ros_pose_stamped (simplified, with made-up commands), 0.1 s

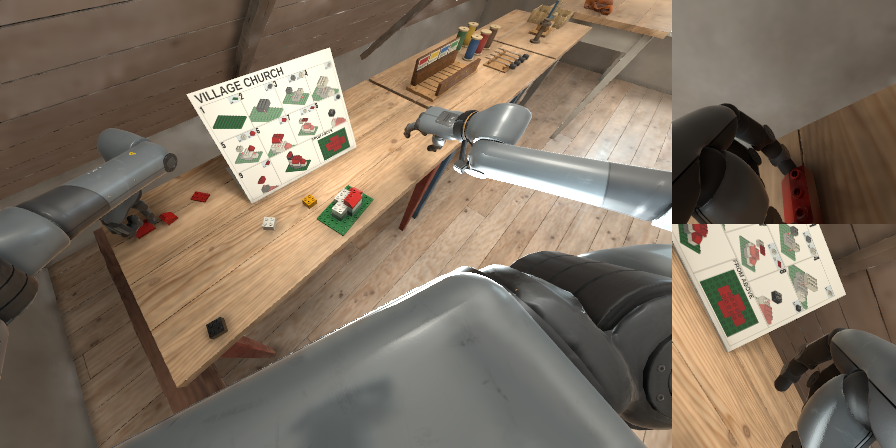R 498 -478 138, 46 -27 -85, 83 47 31, 36, tips 17 10 123, 27 82 125, 6 43 75, -13 41 66. L 632 314 24, -1 3 -100, 57 -82 -3, 25, tips 13 -16 123, 26 -72 125, 6 -44 72, -13 -40 63. Camera 113 -30 542, 49 -23 -84, -43 -90 0
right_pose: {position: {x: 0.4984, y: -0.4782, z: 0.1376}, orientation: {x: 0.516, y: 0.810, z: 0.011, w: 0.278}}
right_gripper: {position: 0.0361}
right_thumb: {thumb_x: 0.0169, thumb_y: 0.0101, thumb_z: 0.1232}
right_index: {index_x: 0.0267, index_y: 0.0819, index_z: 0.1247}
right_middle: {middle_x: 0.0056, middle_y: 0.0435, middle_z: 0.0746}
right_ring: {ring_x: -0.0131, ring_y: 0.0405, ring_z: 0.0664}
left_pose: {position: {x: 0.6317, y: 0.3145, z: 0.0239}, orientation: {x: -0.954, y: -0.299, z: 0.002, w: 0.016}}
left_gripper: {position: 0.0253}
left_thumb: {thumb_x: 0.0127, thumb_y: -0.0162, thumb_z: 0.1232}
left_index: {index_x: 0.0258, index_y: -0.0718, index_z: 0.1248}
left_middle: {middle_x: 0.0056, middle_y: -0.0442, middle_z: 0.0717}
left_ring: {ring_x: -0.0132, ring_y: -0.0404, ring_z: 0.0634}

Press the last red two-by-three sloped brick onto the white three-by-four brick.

right_thumb: {thumb_x: 0.0162, thumb_y: 0.0099, thumb_z: 0.1232}
right_index: {index_x: 0.0264, index_y: 0.0816, index_z: 0.1247}
right_middle: {middle_x: 0.0056, middle_y: 0.0435, middle_z: 0.0747}
right_ring: {ring_x: -0.0133, ring_y: 0.0404, ring_z: 0.0659}
left_pose: {position: {x: 0.6314, y: 0.3156, z: 0.0388}, orientation: {x: -0.954, y: -0.299, z: 0.002, w: 0.015}}
left_gripper: {position: 0.0101}
left_thumb: {thumb_x: 0.0209, thumb_y: -0.0542, thumb_z: 0.1114}
left_index: {index_x: 0.0228, index_y: -0.0358, index_z: 0.1098}
left_middle: {middle_x: 0.0056, middle_y: -0.0442, middle_z: 0.0694}
left_ring: {ring_x: -0.0132, ring_y: -0.0404, ring_z: 0.0611}
